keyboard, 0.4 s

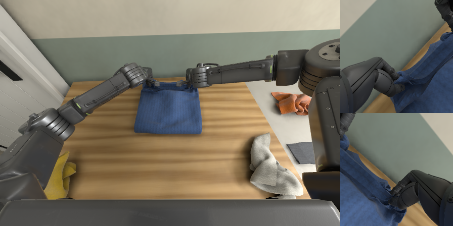R 92 447 501, -1 97 24, -6 -24 97, 4, tips 12 22 105, 19 38 104, 4 39 106, -11 39 102, -23 40 92. L -98 444 504, 3 97 24, -12 25 -96, 3, tips 14 -22 104, 17 -38 104, 3 -38 105, -11 -39 102, -23 -40 92. Base. Head 0 54. Camera 637, 0 82 58, 100 0 0

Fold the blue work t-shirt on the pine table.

R> f17 s1 i2 x4 L> f17 s1 i1 x3
